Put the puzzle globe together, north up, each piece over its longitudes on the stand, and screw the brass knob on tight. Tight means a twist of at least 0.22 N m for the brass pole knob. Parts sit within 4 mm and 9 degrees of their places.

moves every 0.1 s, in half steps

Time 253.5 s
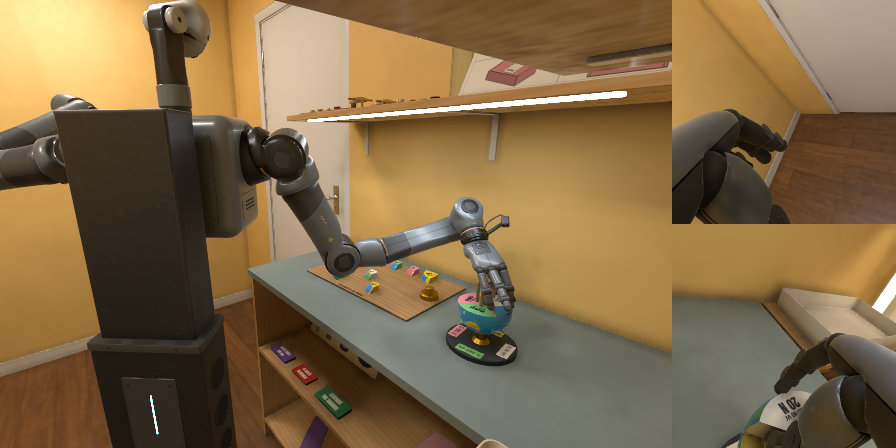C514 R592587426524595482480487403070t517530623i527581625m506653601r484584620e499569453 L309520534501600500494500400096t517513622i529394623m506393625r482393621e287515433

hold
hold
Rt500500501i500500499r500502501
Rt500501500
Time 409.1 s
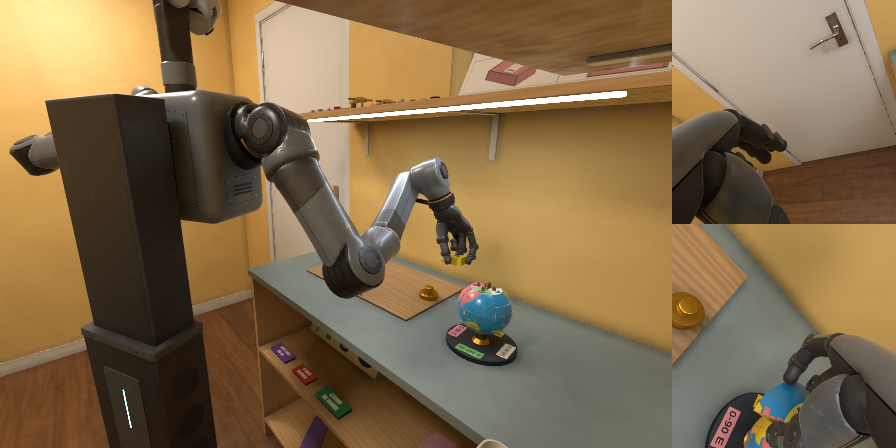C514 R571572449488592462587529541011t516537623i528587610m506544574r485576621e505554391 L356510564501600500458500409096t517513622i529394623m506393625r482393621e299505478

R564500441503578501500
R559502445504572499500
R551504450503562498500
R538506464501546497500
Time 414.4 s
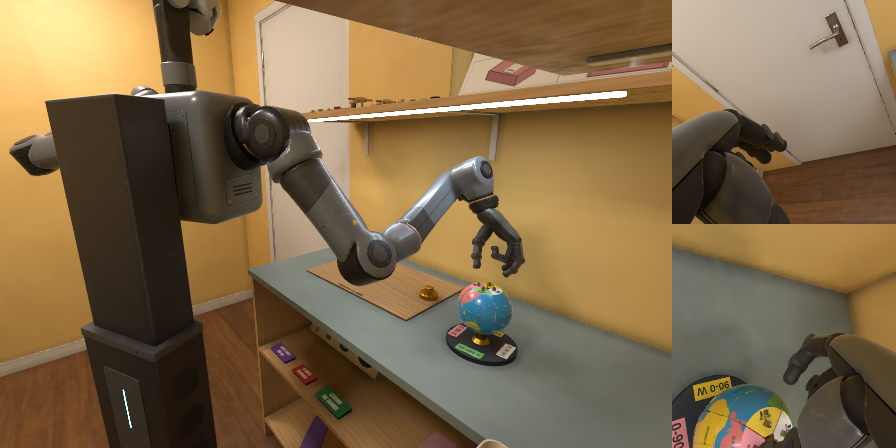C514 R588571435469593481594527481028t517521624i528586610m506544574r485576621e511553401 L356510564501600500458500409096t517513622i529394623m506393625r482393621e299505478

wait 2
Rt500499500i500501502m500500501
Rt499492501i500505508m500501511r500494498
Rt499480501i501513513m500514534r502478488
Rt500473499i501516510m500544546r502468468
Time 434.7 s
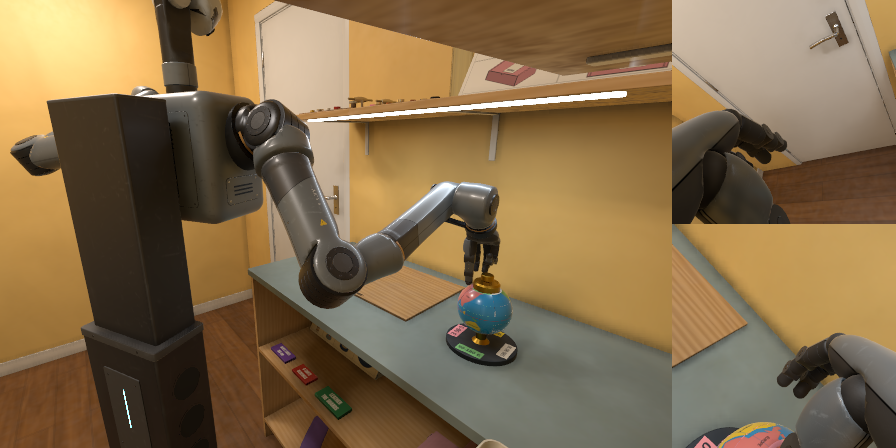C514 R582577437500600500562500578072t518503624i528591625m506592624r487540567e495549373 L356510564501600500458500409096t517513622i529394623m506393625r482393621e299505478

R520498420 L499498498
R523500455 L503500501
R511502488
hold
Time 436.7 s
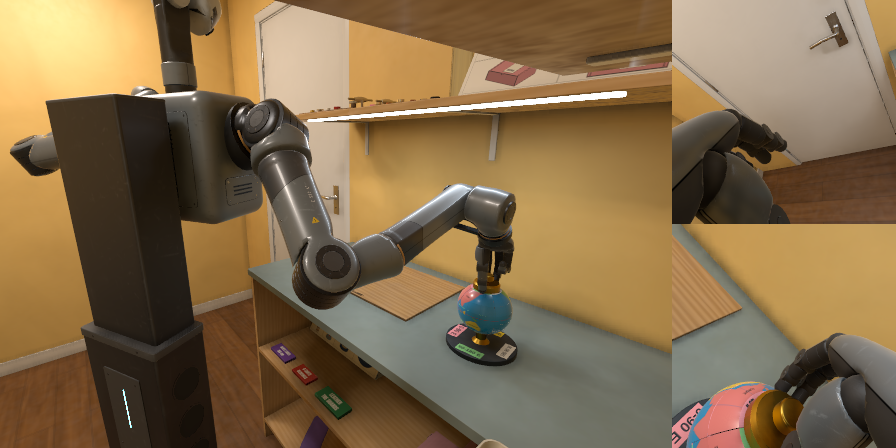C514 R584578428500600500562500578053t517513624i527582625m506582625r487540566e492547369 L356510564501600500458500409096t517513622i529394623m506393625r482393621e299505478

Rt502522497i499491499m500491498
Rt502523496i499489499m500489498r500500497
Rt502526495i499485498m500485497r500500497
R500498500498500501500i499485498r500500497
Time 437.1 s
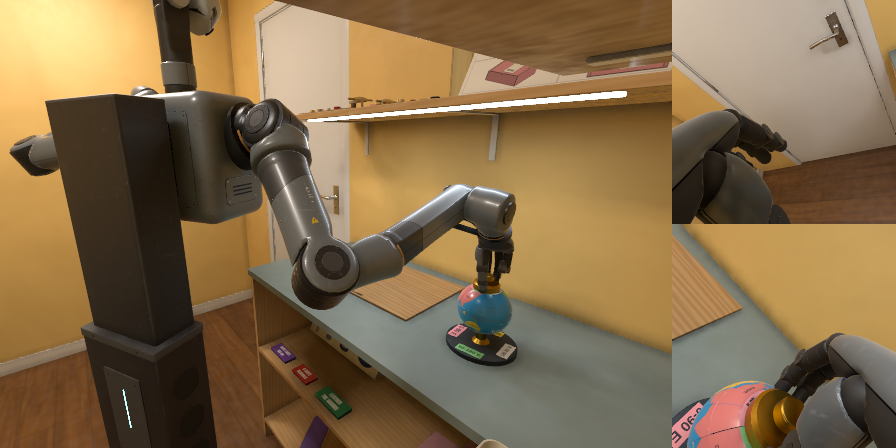C514 R584578428500600500562500578049t517515624i527581625m506581625r487540562e492547369 L356510564501600500458500409096t517513622i529394623m506393625r482393621e299505478

Rt502524495r500500497
Rt502523495i499487498m500486497r500500497
Rt501521496i499488499m500488498
Rt501520497i499489499r500501498
Rt501518497i499490499m500489498
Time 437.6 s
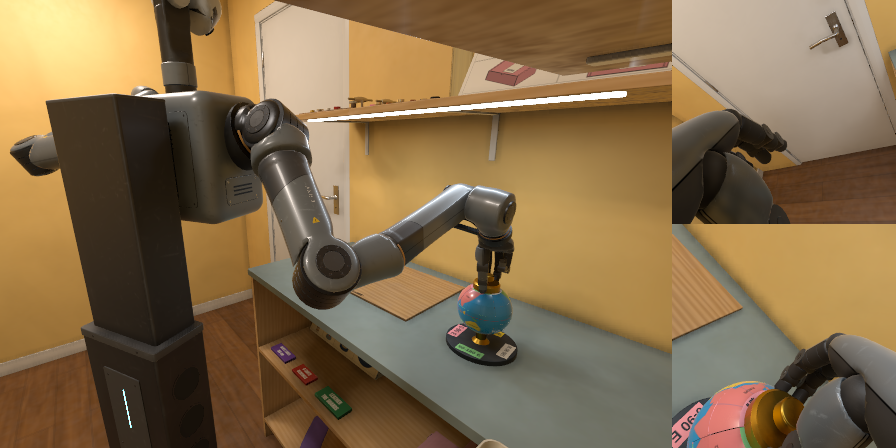C514 R584578428500600500562500578050t517515624i527581625m506581625r487540559e493547369 L356510564501600500458500409096t517513622i529394623m506393625r482393621e299505478

R500498500500508500500t501517497m500490498r500501499
R498498501500524500500t501516497i499491499r500501499
R498498501500536500500t502516498m500491498r500501499
R498498501500538500500r500501499
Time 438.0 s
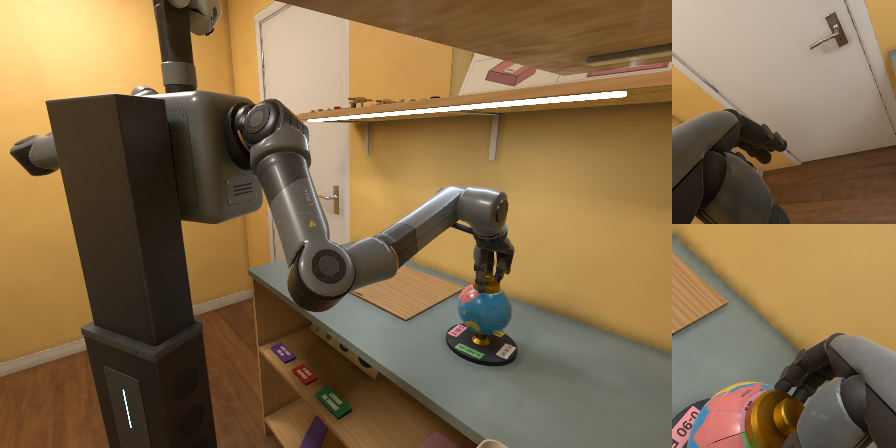C514 R584578428500600500574500568050t516514623i527581625m506581625r487542557e490549370 L356510564501600500458500409096t517513622i529394623m506393625r482393621e299505478

R498498501498538501500r500501499
R500498500498538501500t503518497m500490498
R498498501500538500500
R498498501500538500500
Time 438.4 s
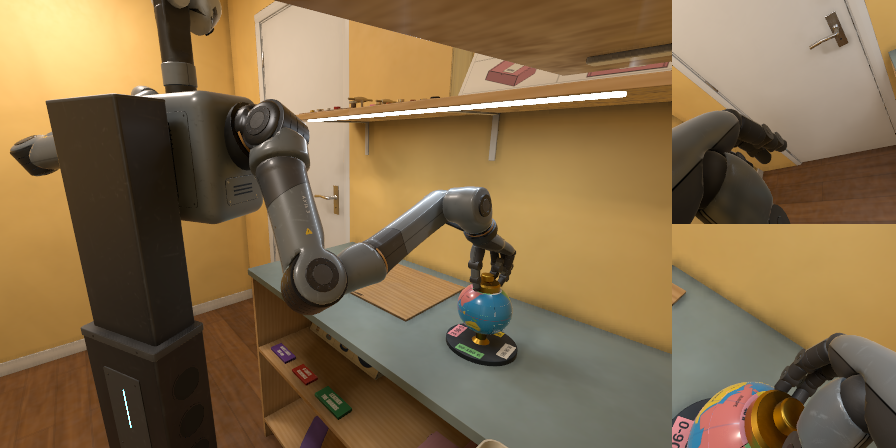C514 R584578428500600500590500544050t516514623i527580625m506581624r486543556e487553375 L356510564501600500458500409096t517513622i529394623m506393625r482393621e299505478

R500498500498540501500
R498498501498540501500
R498498501500538500500
R500498500500538500500
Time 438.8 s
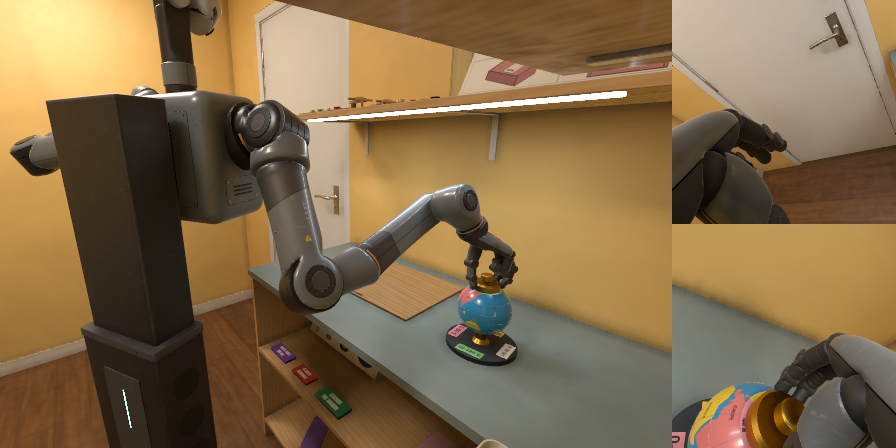C514 R584578429500600500599500516050t515514623i527580625m506581624r486543556e485557381 L356510564501600500458500409096t517513622i529394623m506393625r482393621e299505478

R500498500498534501500
R498498501498522501500
R498498501500516500500t505518497i499491499
R500496500500514500500
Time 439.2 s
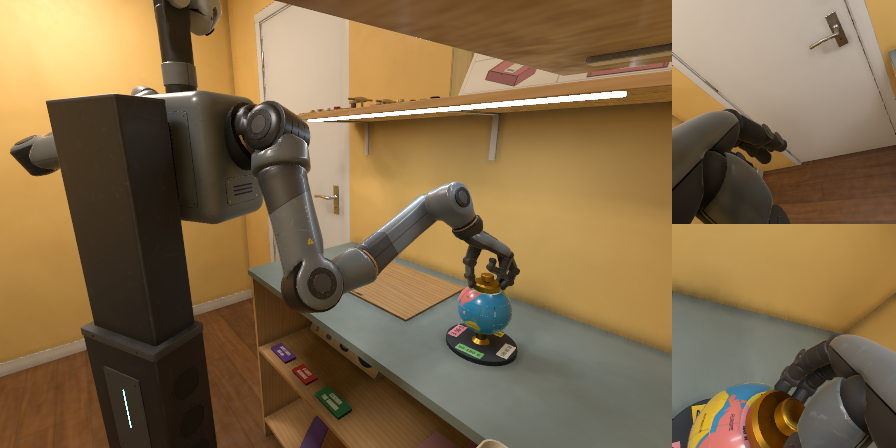C514 R584578429500600500600500497050t515514623i527580625m506581624r486543556e486559386 L356510564501600500458500409096t517513622i529394623m506393625r482393621e299505478

R500496500498514501500
R500498500498514501500
R498498501500514500500
R498496501500514500500
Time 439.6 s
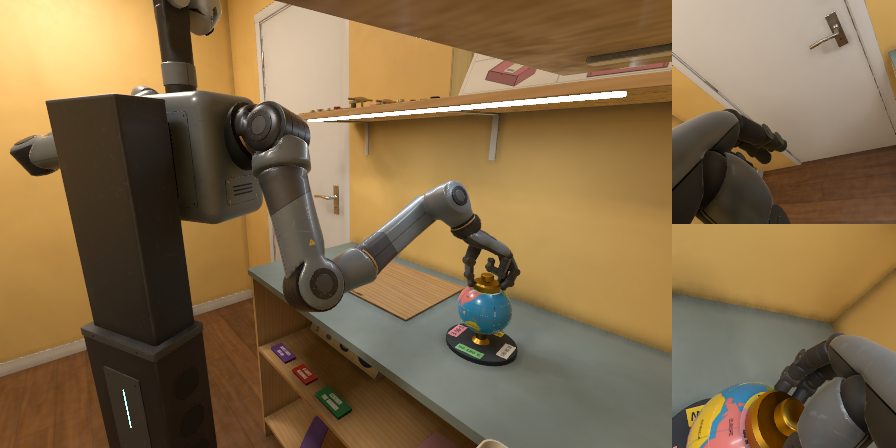C514 R584578429500600499599500487050t515514623i527580625m506581624r486543556e486560388 L356510564501600500458500409096t517513622i529394623m506393625r482393621e299505478

R500500500500498500500
hold
Rt505519497
hold
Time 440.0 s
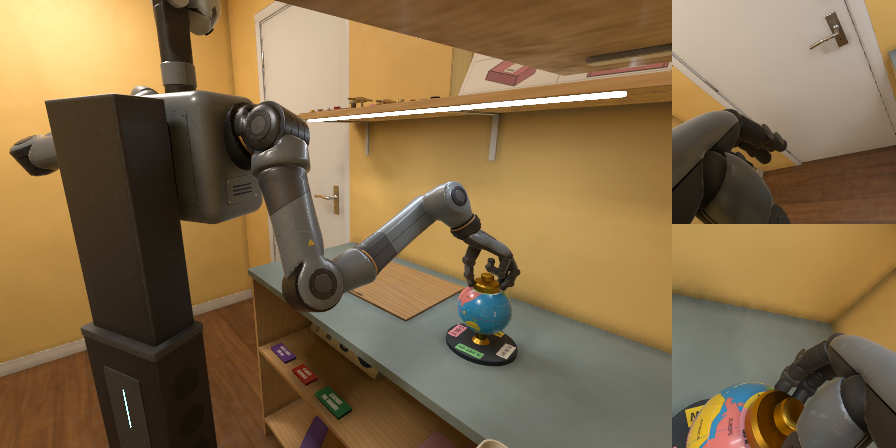C514 R584578429501600499599499489050t517514623i527580624m506580624r486543556e486560388 L356510564501600500458500409096t517513622i529394623m506393625r482393621e299505478

hold
R498498501500514500500
R498498501500526500500
R500498500500520500500t504519497
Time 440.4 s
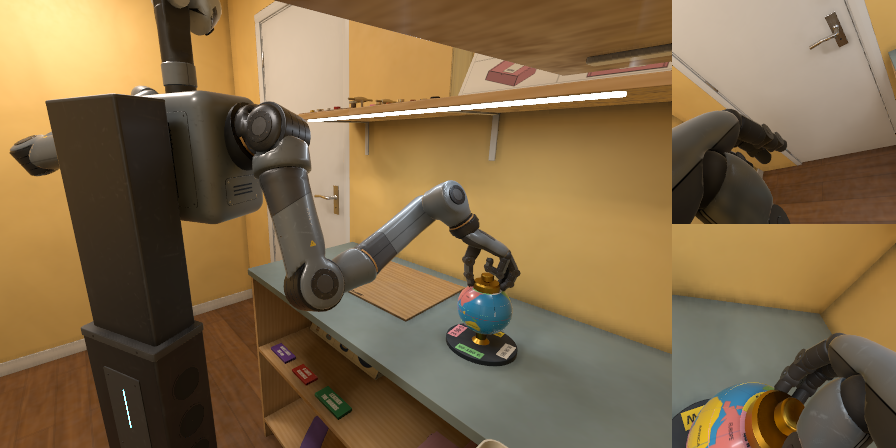C514 R584578429501600499598499478050t516514623i527580624m506581624r486543556e486561390 L356510564501600500458500409096t517513622i529394623m506393625r482393621e299505478

hold
hold
hold
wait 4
R500496500500518500500
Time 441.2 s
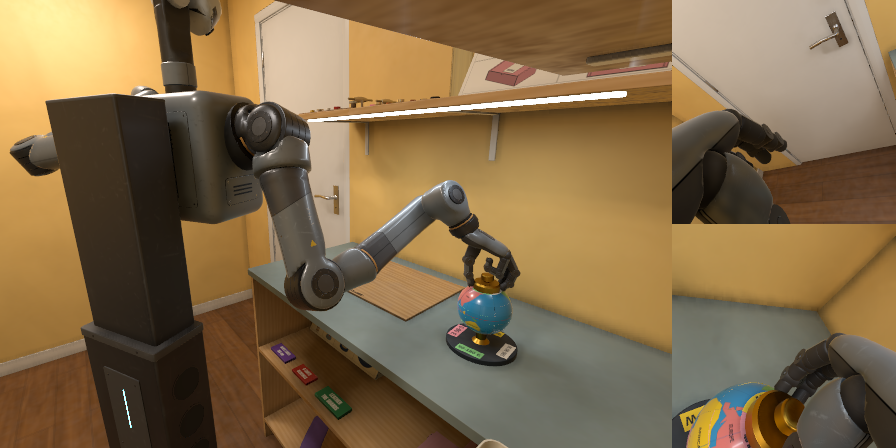C514 R584578429501600499597499477050t516514623i527580624m506581624r486543556e486561391 L356510564501600500458500409096t517513622i529394623m506393625r482393621e299505478

R500496500500532500500
R500496500500524500500t506519497
hold
hold
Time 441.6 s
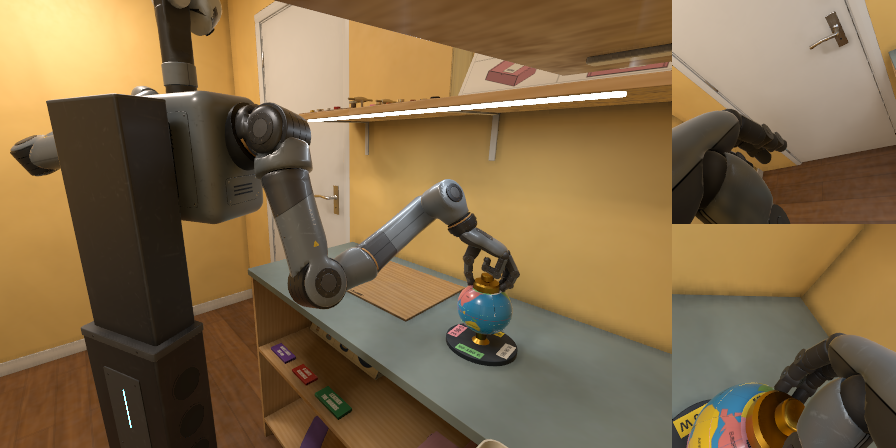C514 R584578429501600499593499464050t516514623i527580625m506581624r486543556e487562395 L356510564501600500458500409096t517513622i529394623m506393625r482393621e299505478

hold
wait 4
Rt503510499i500495500m500495499
Rt499500500i500499500m500499500
Rt500499500i500501500m500501500
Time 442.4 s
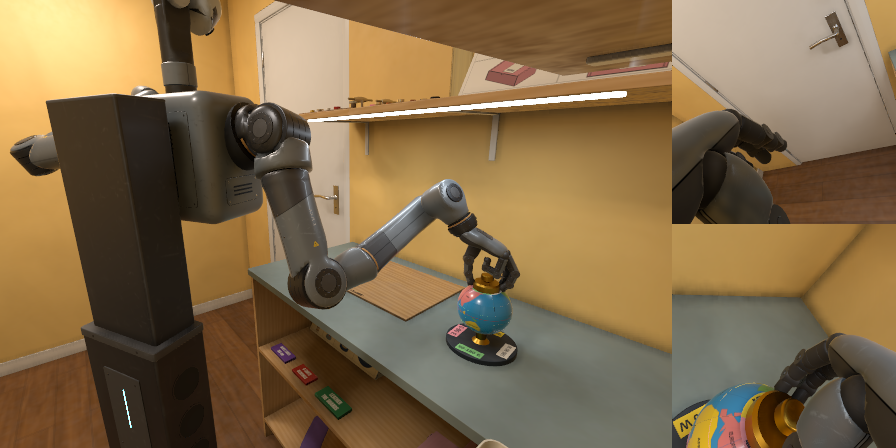C514 R584578429501600499593499464052t516513623i527580625m506581625r486543556e487562395 L356510564501600500458500409096t517513622i529394623m506393625r482393621e299505478

R499496498499502503500t500499500i500502500m500502500
Rt501499500i500502500m500502500
Rt501498500i500503500m500503500
Rt501491500i501508500m500508500r500499504
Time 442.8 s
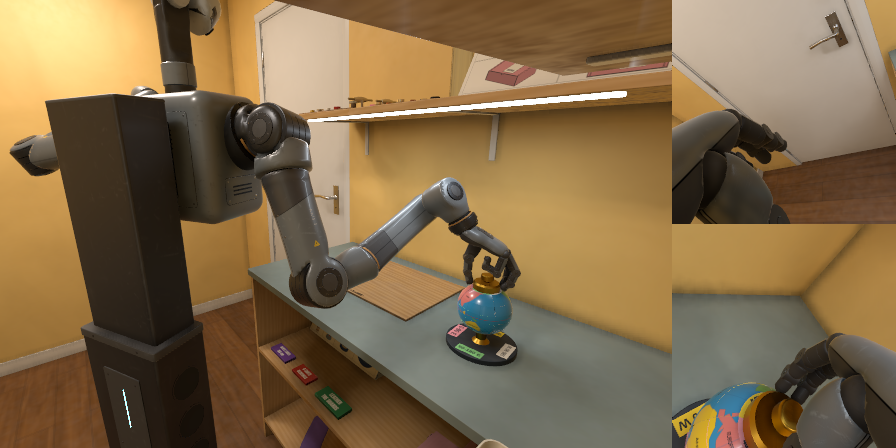C514 R584577429500600499593500463056t516511623i527583625m506584625r486543556e488562395 L356510564501600500458500409096t517513622i529394623m506393625r482393621e299505478

Rt500490500i501509500m500509500r500499505
Rt500493500m500506500r500499505
Rr500499505
Rr500499505
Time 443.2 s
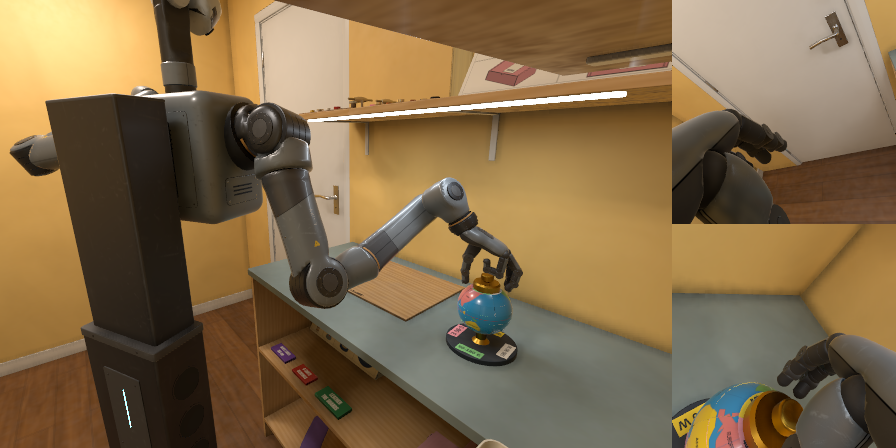C514 R584578428500600499593500463074t516502623i528592625m506592625r487541562e488562395 L356510564501600500458500409096t517513622i529394623m506393625r482393621e299505478

Rr500499504
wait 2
Rr500500501
hold
R500502500
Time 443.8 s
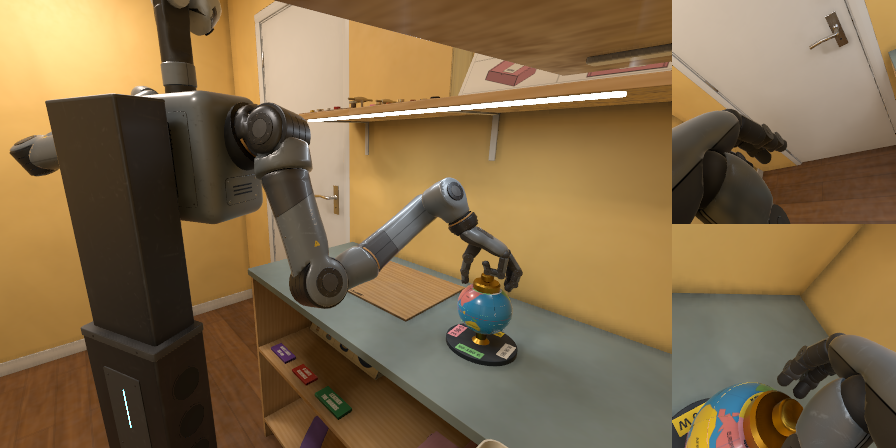C514 R584578429500600499593500463074t516501623i528592625m506592625r487540567e488562395 L356510564501600500458500409096t517513622i529394623m506393625r482393621e299505478

R501504502
hold
R500500500
hold
R500498500
R500490500
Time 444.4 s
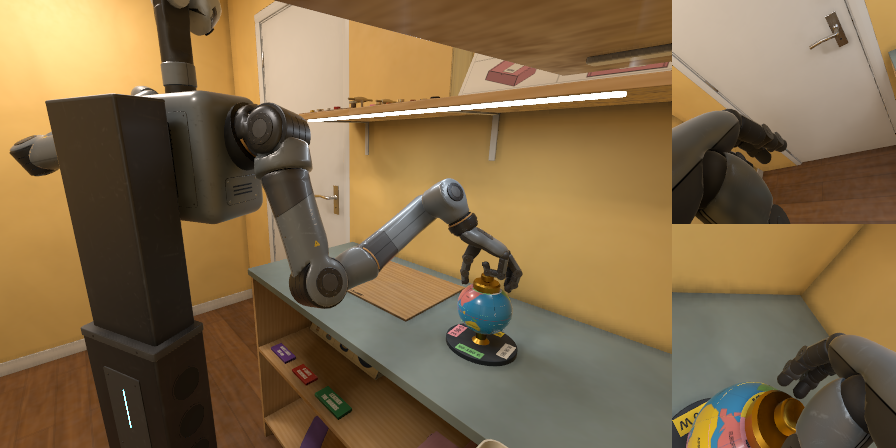C514 R584578429500600499593500463074t516501623i528592625m506592625r487540567e488562396 L356510564501600500458500409096t517513622i529394623m506393625r482393621e299505478

R500478500
R500462500
R496446501
R483442500e515494497
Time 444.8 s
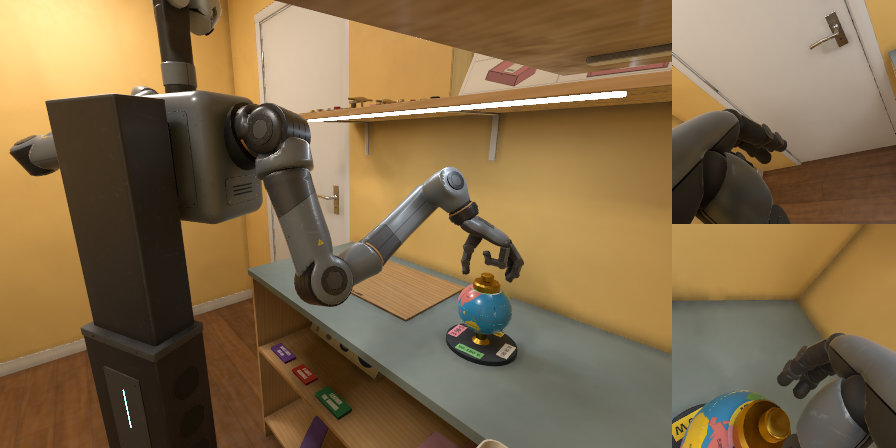C514 R584570429500600499593500463074t516501623i528592625m506592625r487540567e491562397 L356510564501600500458500409096t517513622i529394623m506393625r482393621e299505478

R467444498
R443458498
R424476499500500500500
R420488500
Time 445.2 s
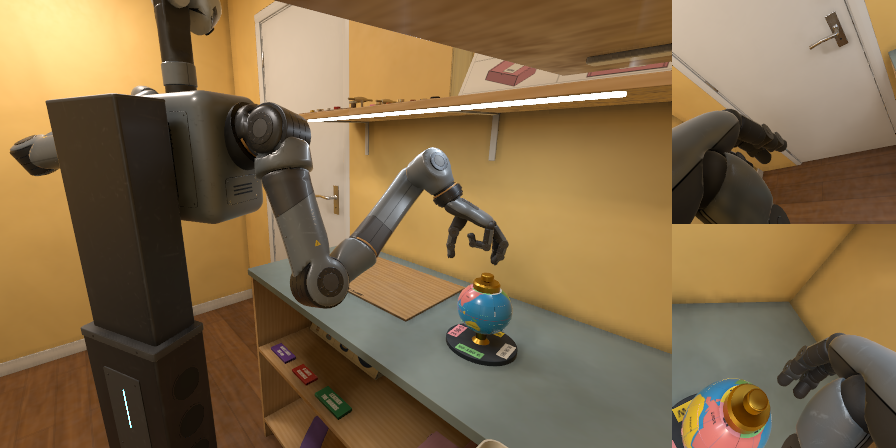C514 R572561428500600499593499463074t516501623i528592625m506592625r487540567e487562395 L356510564501600500458500409096t517513622i529394623m506393625r482393621e299505478

R426496498
R446500499
R466502499e477500487
R486502500
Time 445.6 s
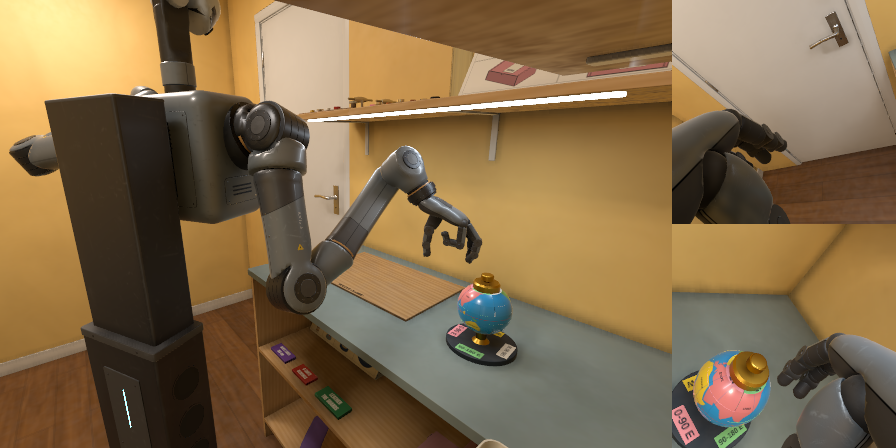C514 R559560428501600499593499463074t516501623i528592625m506592625r487540567e478563392 L356510564501600500458500409096t517513622i529394623m506393625r482393621e299505478

R497502499
hold
hold
hold
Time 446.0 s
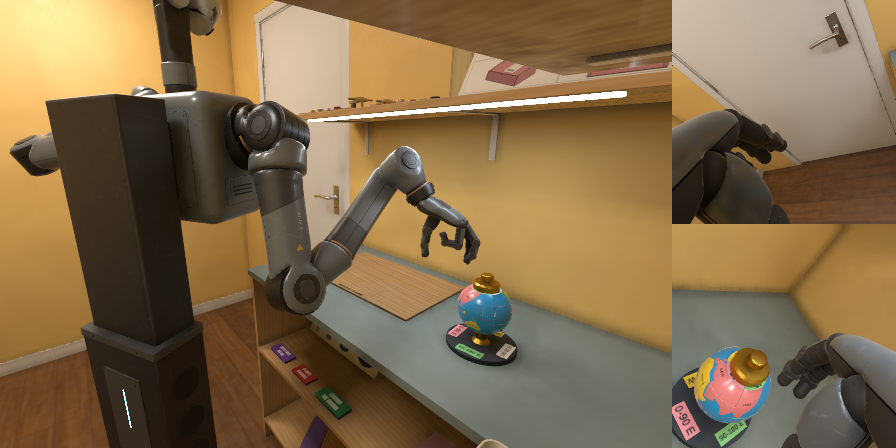C514 R559560428500600499593499463074t516501623i528592625m506592625r487540567e478563391 L356510564501600500458500409096t517513622i529394623m506393625r482393621e299505478

hold
R500500500
hold
hold
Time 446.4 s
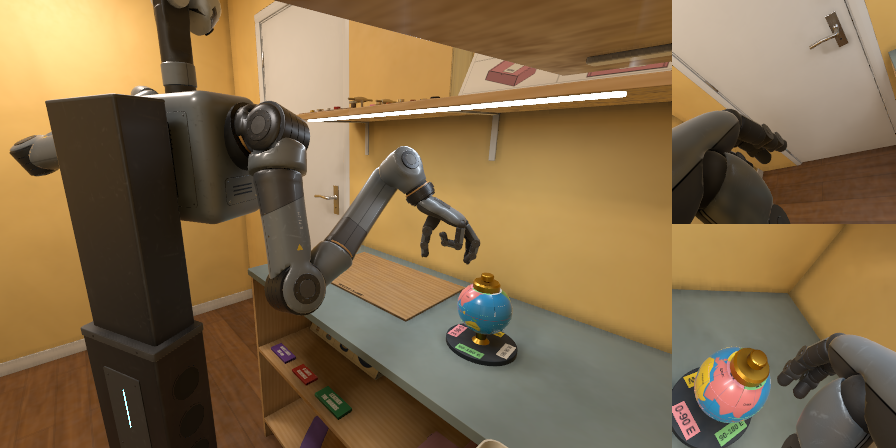C514 R559560428500600499593500463074t516501623i528592625m506592625r487540567e478563391 L356510564501600500458500409096t517513622i529394623m506393625r482393621e299505478

done
